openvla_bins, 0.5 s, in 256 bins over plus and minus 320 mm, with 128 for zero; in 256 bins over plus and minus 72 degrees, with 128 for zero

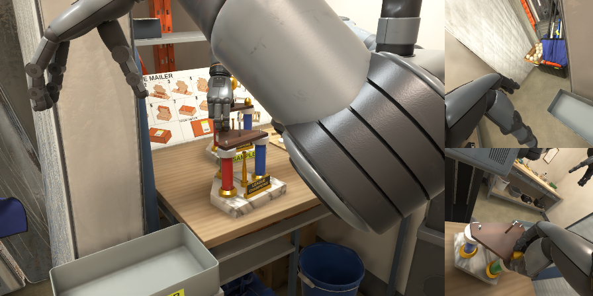R 6 -68 988, 3 92 38, -15 38 -91, 18, tips 17 29 123, 25 63 125, 6 64 124, -13 40 61. L -170 -74 460, 3 92 39, 99 -9 13, 96, tips 17 13 122, 29 -106 123, 6 -107 125, -18 -107 121. Base. Camera 509, -3 -93 -38

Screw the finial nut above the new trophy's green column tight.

128 128 128 130 208 161 7 128 128 128 128 128 128 128 128 128 128 128 127 128 128 128 128 128 128 255 128 128 128 128 128 128 128 128 128 128 128 128 128 128 128
